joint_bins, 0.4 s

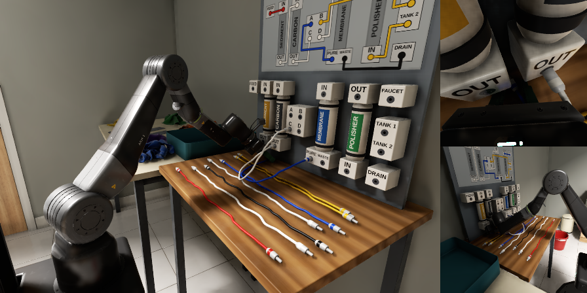R joints -22 49 75 -62 31 86, 779 143 817, 69 -21 -69, -29 -96 0, 34. Torso joints 273. Base. Camera 95 -628 1171, 47 83 -29, 87 -50 -1

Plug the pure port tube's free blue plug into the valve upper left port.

128 128 128 128 128 128 1 128 128 128 128
